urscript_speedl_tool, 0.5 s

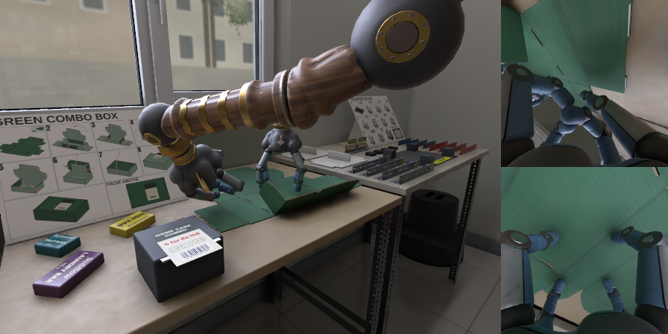R 100 287 885, -1 100 1, -61 -1 80, 130, tips 0 -76 179, 77 1 178, -1 73 179, -76 0 178. L -100 262 708, 27 74 62, -27 68 -69, 15, tips 0 0 179, 35 0 132, 0 -35 132, 26 0 114. Base. Camera 1067, 0 26 97, 100 1 0

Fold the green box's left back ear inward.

speedl(in_tool([0.000, 0.000, 0.000, 0.00, 0.00, 0.00]), a=5) # right
rq_move(75) # right
set_thumb([0.000, 0.000, 0.000]) # right
set_index([0.000, 0.000, 0.000]) # right
set_middle([0.000, 0.000, 0.000]) # right
set_ring([0.000, 0.000, 0.000]) # right
speedl(in_tool([-0.054, 0.020, 0.069, 0.01, -0.13, -0.14]), a=5) # left
rq_move(235) # left
set_thumb([0.000, 0.000, 0.000]) # left
set_index([0.000, 0.000, 0.000]) # left
set_middle([0.000, 0.000, 0.000]) # left
set_ring([0.000, 0.000, 0.000]) # left
set_base([0.000, 0.000, 0.000])
